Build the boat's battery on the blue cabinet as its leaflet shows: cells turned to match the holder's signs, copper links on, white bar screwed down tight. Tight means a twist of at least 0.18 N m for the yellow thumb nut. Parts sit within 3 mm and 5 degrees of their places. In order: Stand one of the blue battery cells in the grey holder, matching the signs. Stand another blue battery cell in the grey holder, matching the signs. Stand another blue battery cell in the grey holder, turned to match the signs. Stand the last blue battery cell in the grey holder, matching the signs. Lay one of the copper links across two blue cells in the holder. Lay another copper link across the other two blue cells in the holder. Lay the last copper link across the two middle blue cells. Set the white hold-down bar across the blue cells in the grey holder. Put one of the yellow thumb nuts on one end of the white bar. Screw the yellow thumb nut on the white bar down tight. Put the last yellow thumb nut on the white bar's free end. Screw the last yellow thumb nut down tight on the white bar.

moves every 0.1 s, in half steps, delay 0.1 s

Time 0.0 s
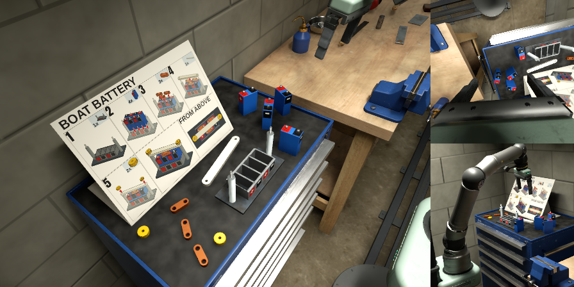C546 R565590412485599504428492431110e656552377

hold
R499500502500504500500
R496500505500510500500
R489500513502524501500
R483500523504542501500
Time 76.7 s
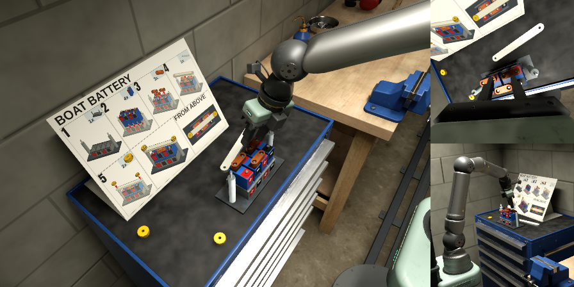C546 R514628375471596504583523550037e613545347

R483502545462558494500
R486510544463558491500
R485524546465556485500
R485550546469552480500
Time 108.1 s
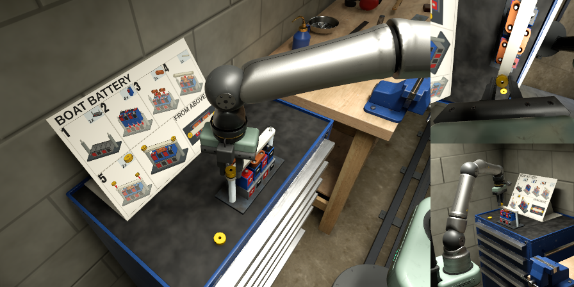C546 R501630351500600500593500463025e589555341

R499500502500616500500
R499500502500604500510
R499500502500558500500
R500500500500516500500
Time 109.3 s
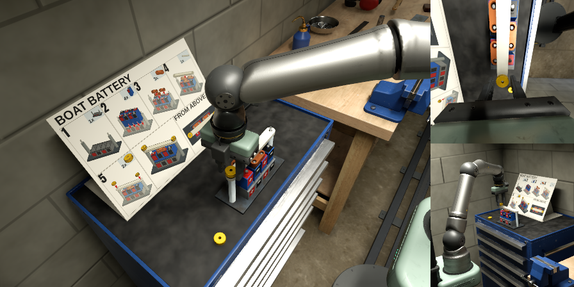C546 R500630351500600500590500457035e589555342

R500500500500384500500
R500502500501384498500
R500500500501382498500
R500500500500382500500
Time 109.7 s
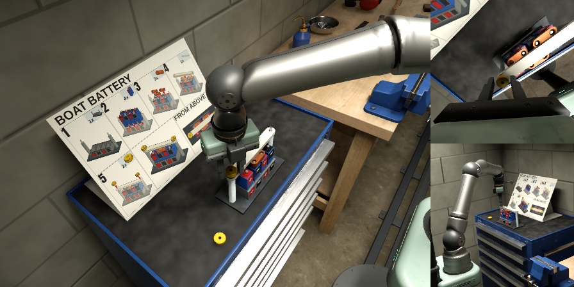C546 R501630352500600500590500543035e590555346

R499500502500384500500e502506529
R500500500500384500500
R500500500500384500500
R500500500502384501500
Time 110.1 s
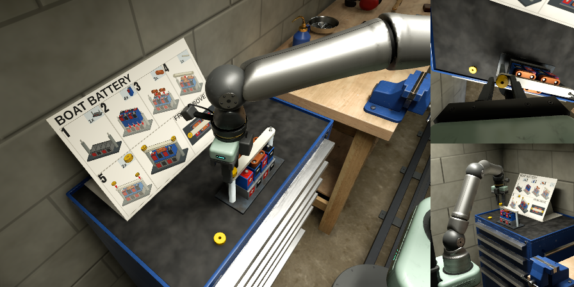C546 R500630352500600500522500598035e590556351

R500500500502384501500
R500500500500384500500
R500500500501384498500
R499500502503384499500
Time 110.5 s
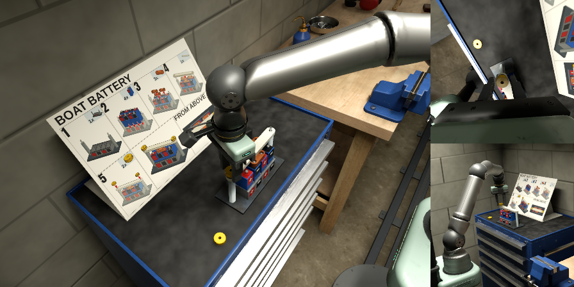C546 R500630352499600500438500579035e590557356

R500500500500384500500
R500500500500382500500e500514534
R500500500500382500500
R500500500500384500500
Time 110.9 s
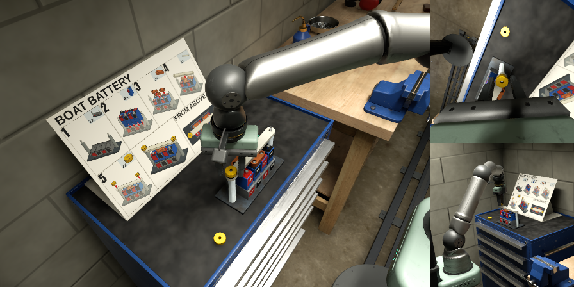C546 R501630352500600500401500489035e590561364

R498500499500384500500
R500500500502398501500
R500500500500444500500
R500500500500484500500
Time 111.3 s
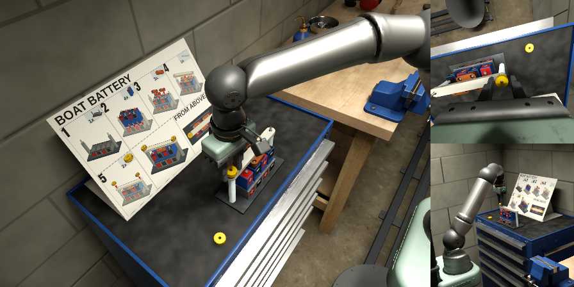C546 R500630352500600500437500422035e589563369

hold
hold
R500500500500500500465
R500500500
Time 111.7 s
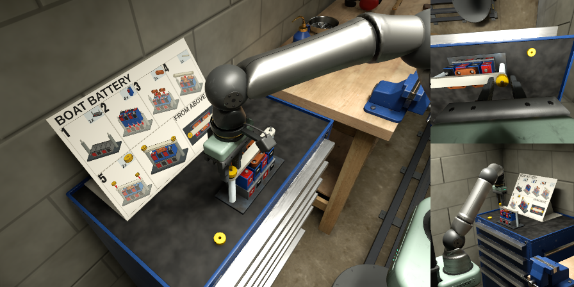C546 R500630352500600500439500421035e589563369

hold
hold
R500500500500516500500
R500500500500560500500
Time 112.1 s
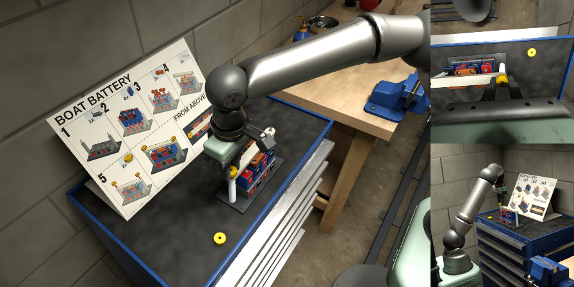C546 R500630352500600500438500422026e589563369

R500500500500598500500
R501500498500614500500
R501500498499618502500
R501500498499616502500
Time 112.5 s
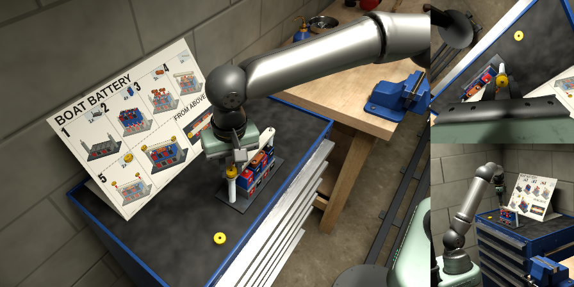C546 R501630352500600500401500484026e590561363

R499500497497616501500e501490479
R499500497499618502500
R499500497499618502500
R498500499499616502500
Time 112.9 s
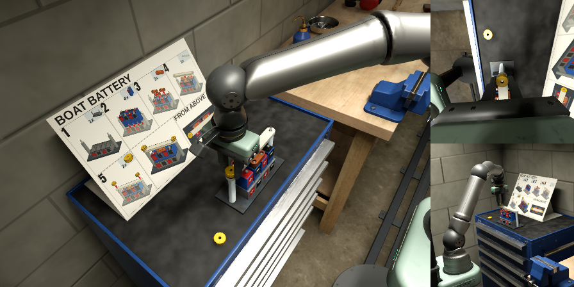C546 R501630352500600500434500575026e590557356

R498500499499616502500
R496500499500618500500
R496500499500618500500
R496500499499616502500
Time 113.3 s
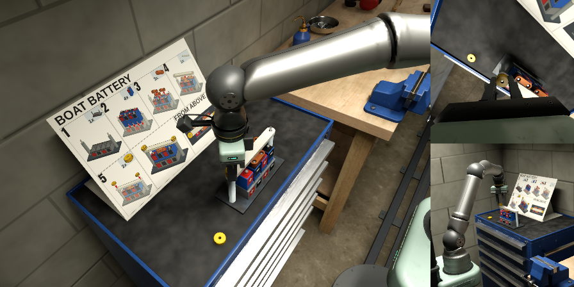C546 R501630352501600500506500600026e590556352

R496500499499616502500
R496500500499616502500
R496500500499618502500
R497500501499618502500
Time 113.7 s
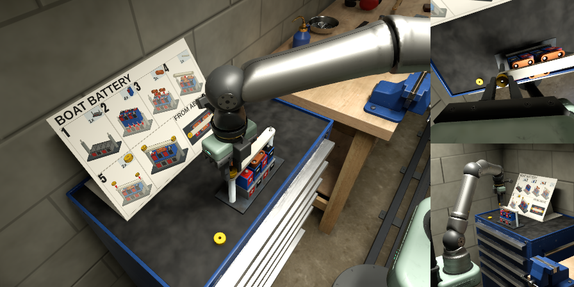C546 R501630351501600500582500558026e590555347

R497500501499616502500
R497500501499618502500e500498487
R497500501499618502500
R497500501499616502500
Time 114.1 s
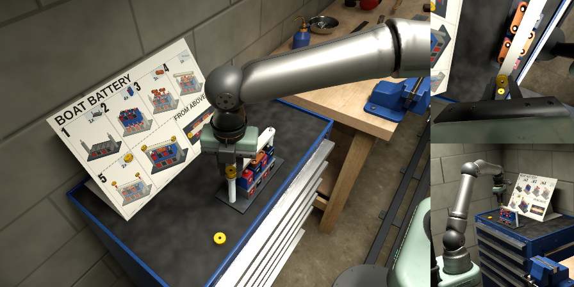C546 R501630351500600500596500472026e589555343

R499500502502618501500
R499500502502618501500
R499500502500602500510
R499500502500558500509
